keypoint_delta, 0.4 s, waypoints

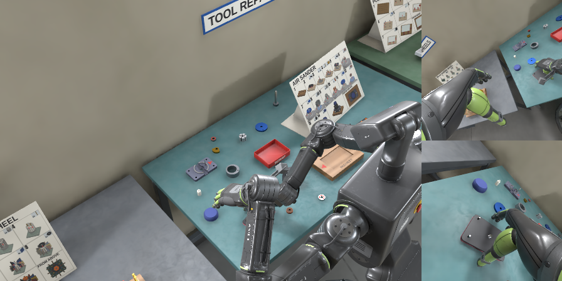R 53 1387 1010, -2 100 2, -76 -3 65, 96, tips 15 -12 123, 23 106 124, 6 106 125, -10 40 66, -21 39 60. L -15 1019 759, 0 100 0, 72 0 -69, 96, tips 15 12 123, 21 -106 124, 4 -106 125, -13 -107 122, -28 -104 102. Base. Camera 2266, -7 69 72, 100 10 0

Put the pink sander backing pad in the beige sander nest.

R501509500500500501500500501t500500500i500500500r500499500l500500500 L500500500500500500500500500
